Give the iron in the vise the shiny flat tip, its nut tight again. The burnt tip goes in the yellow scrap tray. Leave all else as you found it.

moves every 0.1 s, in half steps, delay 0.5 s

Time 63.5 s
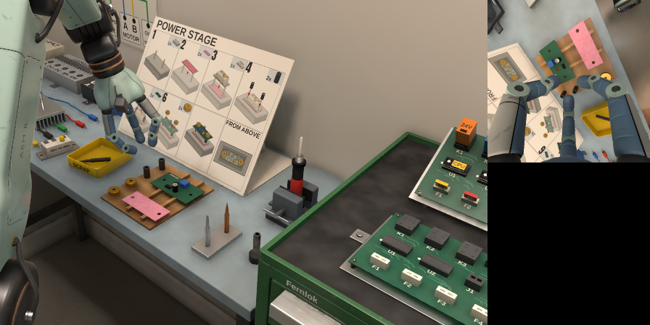C533 R451627459527596499406527523029t500477647i519511647m481511647e439528381

R567522431500510514500
R550532447501508510500
R528536472499504506500
R510534489
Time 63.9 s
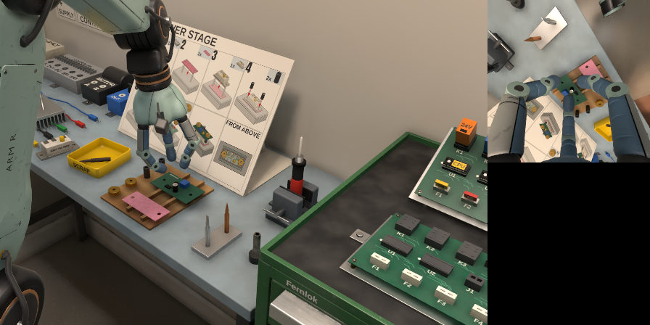C533 R469626440513599500406512533029t500477647i519511647m481511647e443523365

R500522498
hold
R500500500
hold
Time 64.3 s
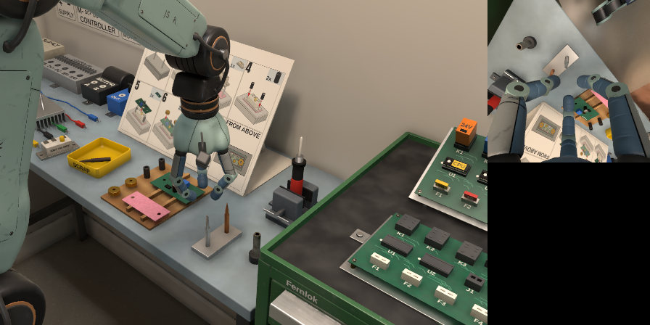C533 R483630425501600501408500540029t500477647i519511647m481511647e444522360

R500502500
R500520500
R498540500
R498556500
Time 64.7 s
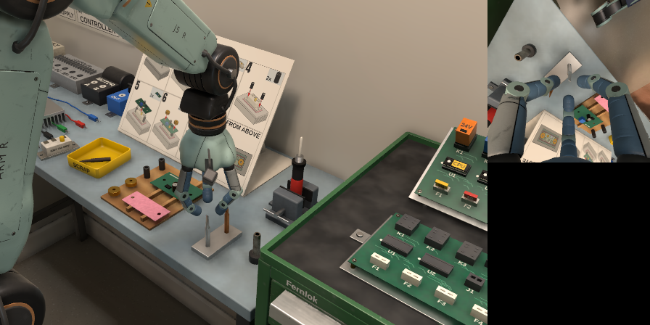C533 R484635423500600501409500541029t500477647i519511647m481511647e446523362

R498558498
R500550498
R500538500
R500520500
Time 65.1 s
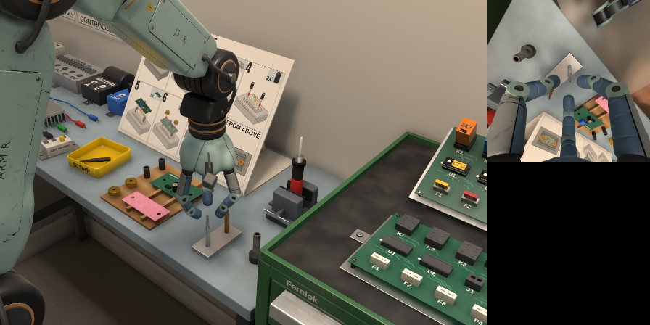C533 R484638423500600501409500541029t500477647i519511647m481511647e446523363

R500506500
hold
hold
Rt500506500i495497500m505497500
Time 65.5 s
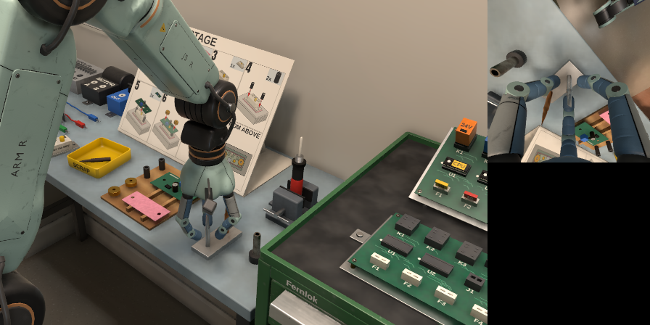C533 R484650423500600500409500541029t500477647i519511647m481511647e451526369

R498500500
Rt500506500i495497500m505497500
R500500500500498500500t500506500i495497500m505497500
R500500500t500506500i495497500m505497500
R500500500500498500500t500506500i495497500m506497500
Rt500506499i495497499m506497499
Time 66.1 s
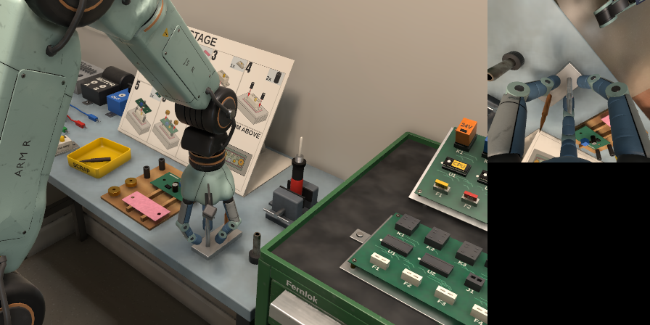C533 R484651423500600501409500541027t500479647i518511647m481510647e452527370

Rm506497499
R500500500500498500500t500505497i493496496m507496496
Rt500509495i487492492m512493492
Rt500513492i482489488m517490488
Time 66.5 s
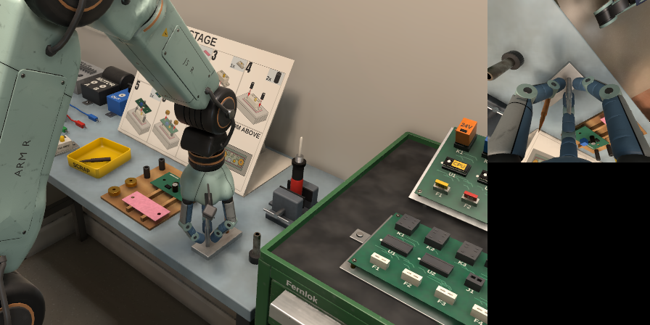C533 R484651423500600501408500540011t500487647i512507647m488507647e452527370

R500498500m516491489
R500478500
R500456500m515493490
R507434505i483490489
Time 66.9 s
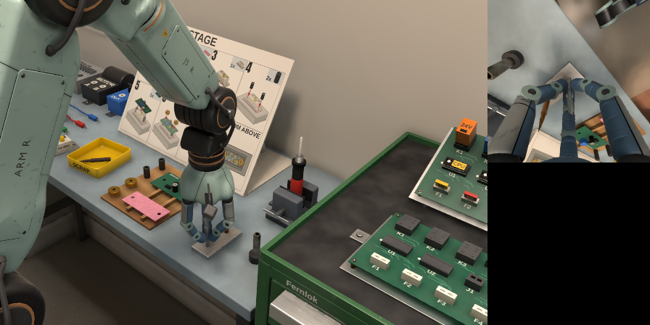C533 R484651423500600501408500539005t500490647i510506647m491505648e452527370

R520420515
R542412528500502500500
R561408541500504500500
R573412551500506500500
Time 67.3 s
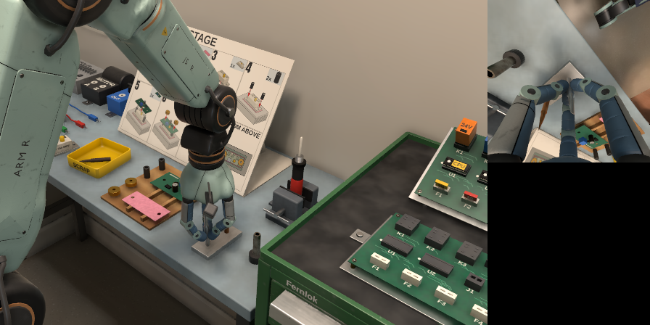C533 R484649423500600501408500538003t500492646i509506647m492503646e451526369

R579418554500506500500t500511494i483489488m516494491
R583422557500506500500
R582428559500506500500
R582436559500506500500
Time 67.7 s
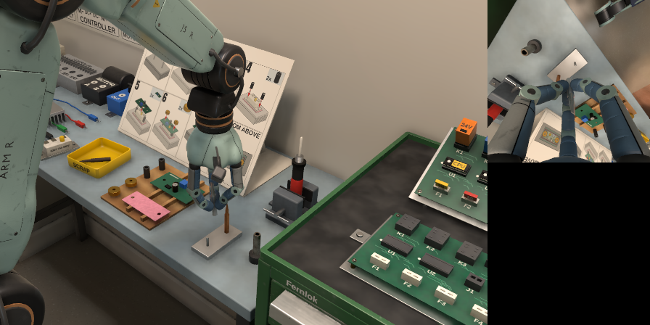C533 R489632427501600501408500539003t500492646i509506647m492503646e448524364

R581448554500506500500
R568476546
R551504536500504498500
R527526520
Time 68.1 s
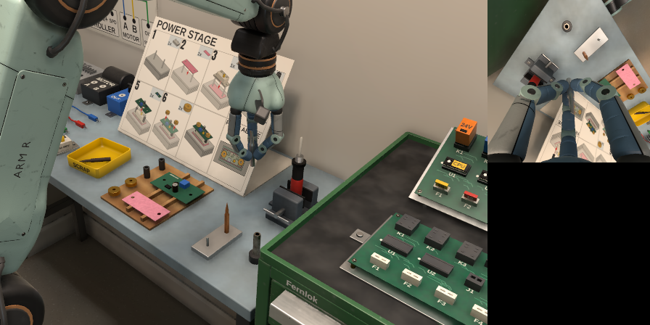C533 R506613438500600501410500543003t500492646i509506647m492504646e454528371

R511534508i483489488m516495490
R502524500
hold
hold
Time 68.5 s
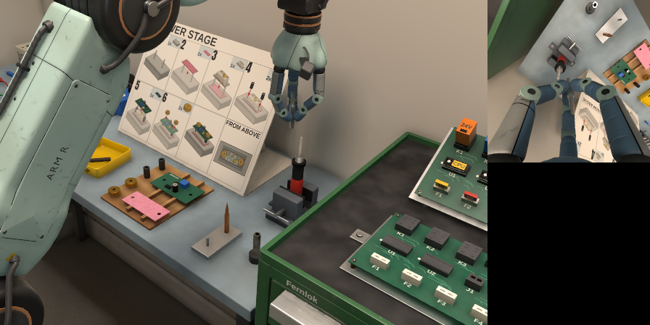C533 R522602449500600501411499546003t500492646i509506647m492504646e465538383

hold
hold
R502502502
R502506502i481490488m515494492
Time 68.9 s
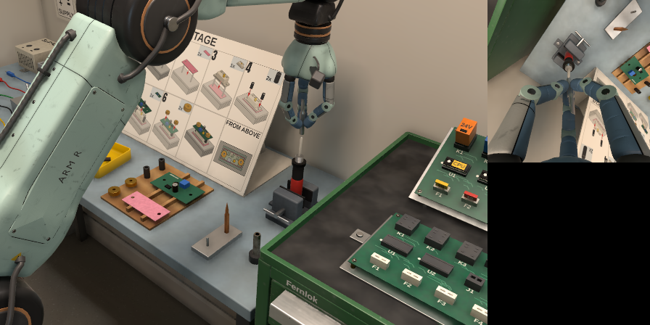C533 R526608452500600500412500547003t500492646i510505647m492504646e468542386

R502508500
R500510500
R500512500
R500500500
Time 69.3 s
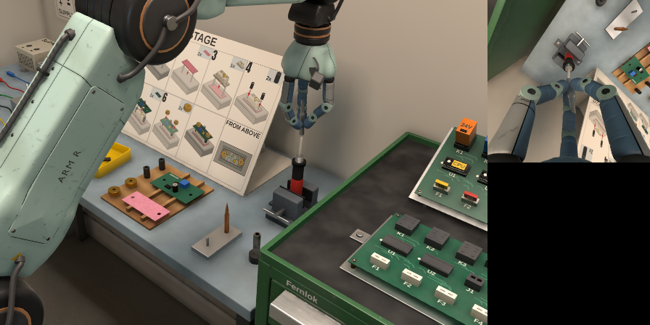C533 R526608452501600501412500547003t500492646i510505647m493505646e468542386

hold
hold
hold
hold
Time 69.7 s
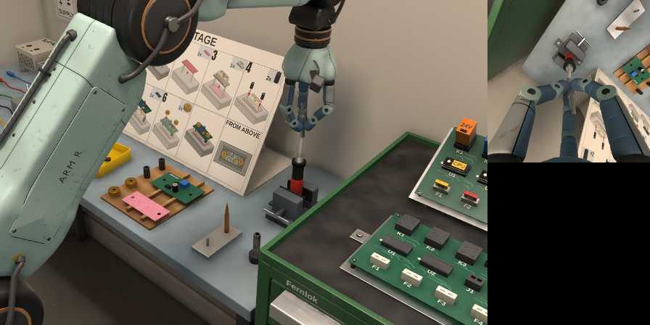C533 R526610452501600501412500547003t500492646i510505647m493505646e468542386

Rt501510495i481489487m515494491
hold
R498498500t501510495
R498496500t501511494i481490487
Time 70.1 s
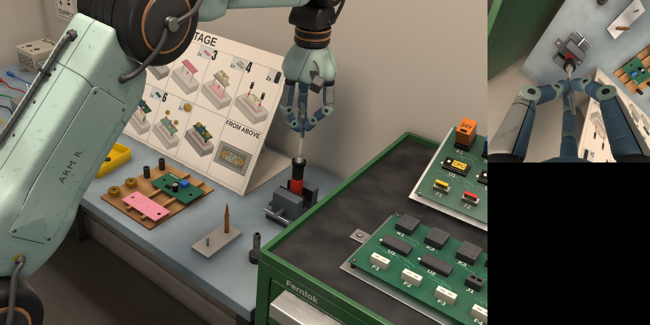C533 R526610452501600501412500547003t500492646i510505647m493505646e468542386

Rt501511494
R500498498t501511494
Rt501511494
Rt501511494
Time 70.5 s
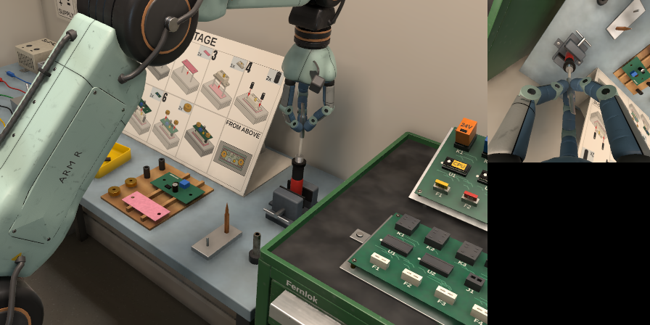C533 R526609452501600501412500547003t500492646i510505647m493505646e468542386

Rt501511494
Rt501511494
Rt501510494
Rt502510494i480490487m514494491
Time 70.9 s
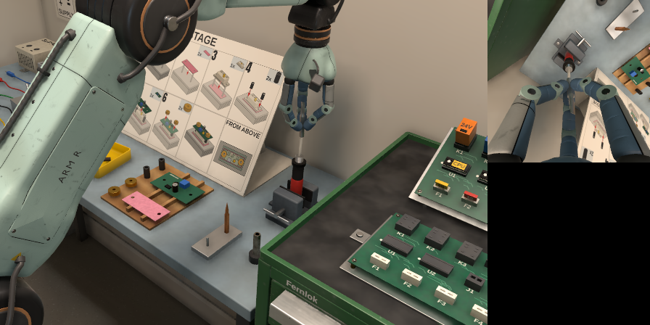C533 R526609452501600501412500547003t500492646i510505647m493505646e468542386

R500500502t502510495
R500504502t502510495
R500508500t502510495
R500508500t502510495m514495492
R500508500t502510495
R502510500t502510495
R502512502t502510495
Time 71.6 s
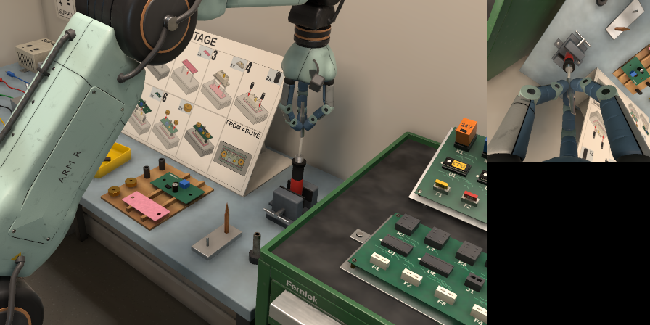C533 R526609452501600501412500547003t500492646i510506647m492504646e468542386

R500512502t502510495
R500510500t502510494
R502510500t502510494
R502510500t502510494
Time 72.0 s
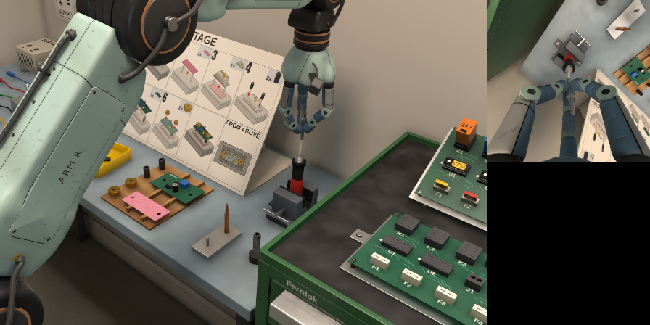C533 R526611452500600501412500547003t500491646i510505647m492504646e468542386

R500510502t502510495
R500510502t502510495i480489486
R500512500t502510495
R500512500t502510495
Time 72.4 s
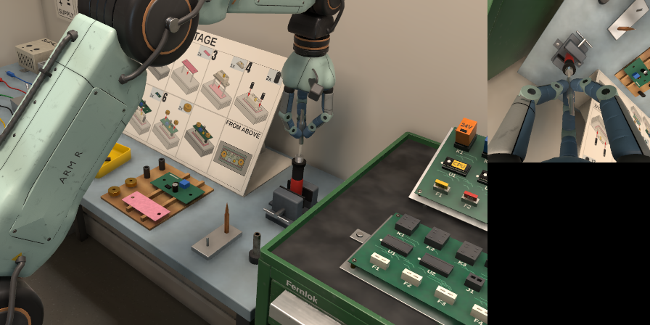C533 R526613452500600501412500547003t500491646i510505647m492504646e469542386

R500512502t502510495
R500510502t502511495m513495493
R500510500t502511495
R500512500t502511495
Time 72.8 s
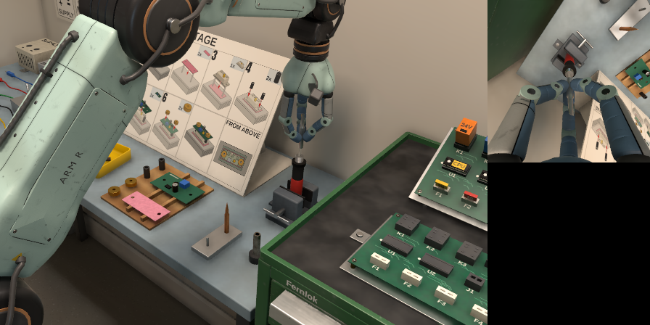C533 R526615452500600501412500547003t500491646i510505647m492504646e469543387

R500512502t502509495i482491488m511497494
R500510502t502509495
R500500500t502510495m512496494
Rt502511494i480490487m514495493
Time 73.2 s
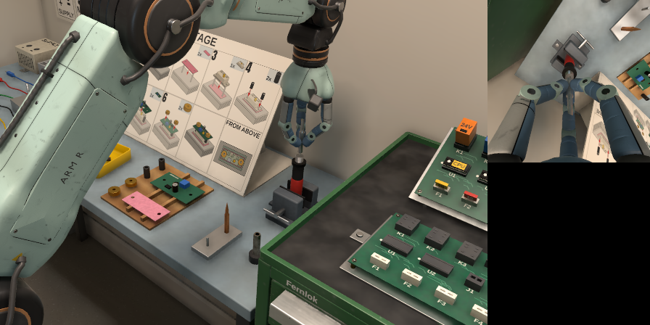C533 R526618452500600501412500547003t500491646i510505646m492504646e469543387

Rt502511494
Rt502511494m514495492
Rt502511494
Rt502511494
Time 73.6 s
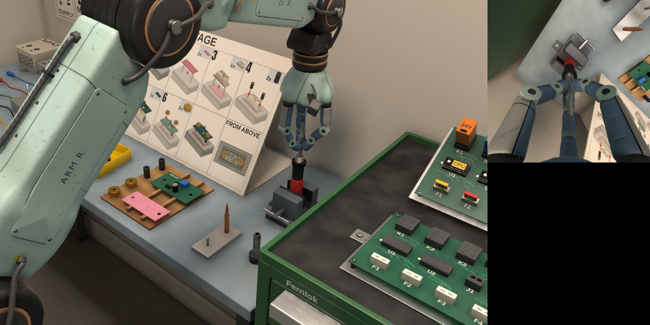C533 R526620452501600501412500547003t500491646i509505646m492504646e469543387

Rt502510495i482490488m513496493
R500500502t501505498i491495495m507498497
Rt500499500i500501500m499500500
R500500502500498500500t500498500i502501500m498501500
Rt500496500i503502500m496502500
R500486500t500488500i509506500m490507500
R500464500t500482499i515509499m486509500
R500444500t500487500i511506500
R500430500i506503500
R495434491
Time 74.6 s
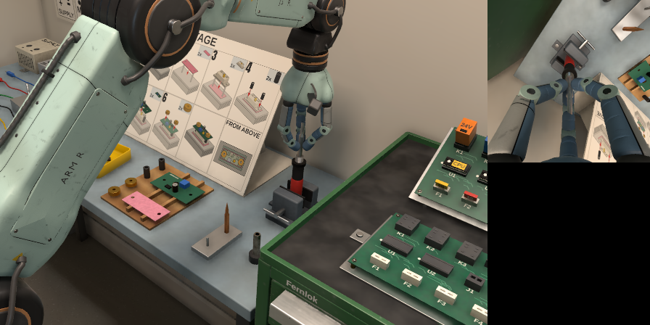C533 R526619452501600501412500547007t500489647i511506647m491505647e469543387

R485452476
R473486452
R460520427
R450548412
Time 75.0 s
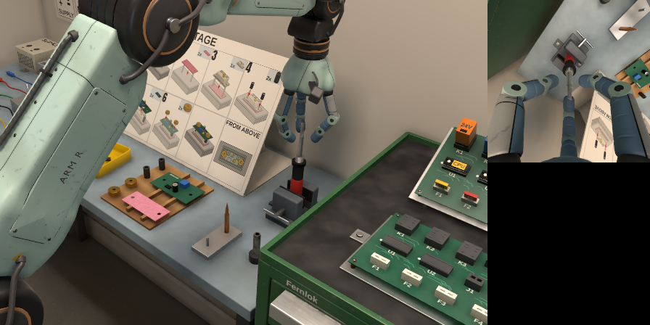C533 R526612452501600501412500547036t500473646i523513646m479512646e469542386

R447564407
R450576414
R455588423
R464594440498502502500
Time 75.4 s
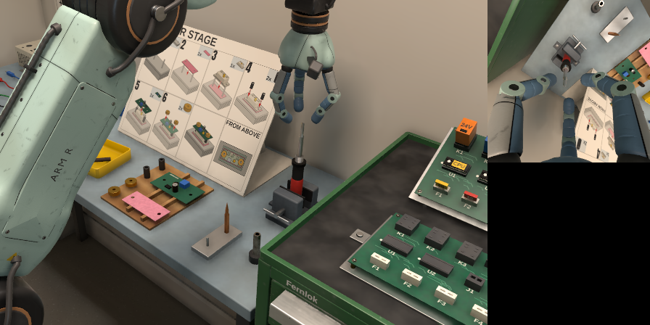C533 R523603447501600501412500547040t500472647i524514646m476514647e464537381

R476592460
R487578478
R495558491
R498532498
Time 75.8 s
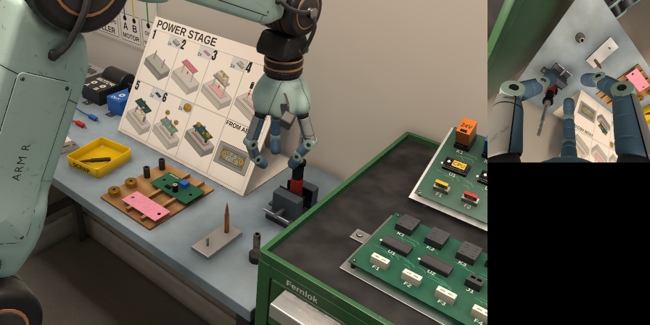C533 R512616428501600501412500547040t500472647i524514646m476514647e454527367

R500512500
hold
hold
R500504500
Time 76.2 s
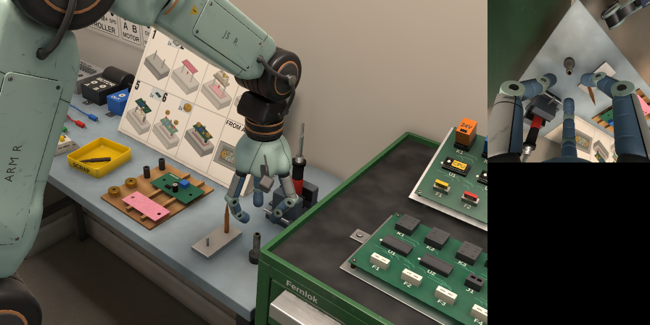C533 R507635418500600501412500548040t500472647i524514646m476514647e454526366

R500522500
R500542500
R500556500
R500562500
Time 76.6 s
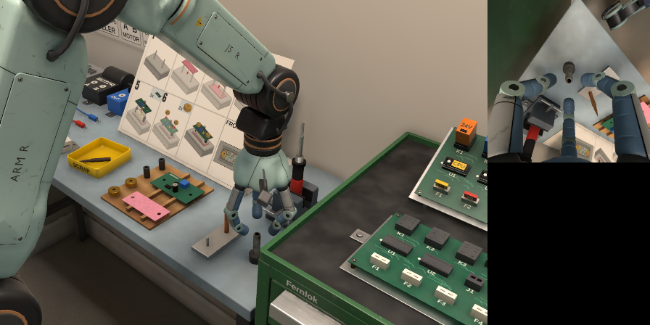C533 R506640418500600500412500547040t500472647i524514646m476514647e455527367

R500554500
R500540500
R500522500
hold
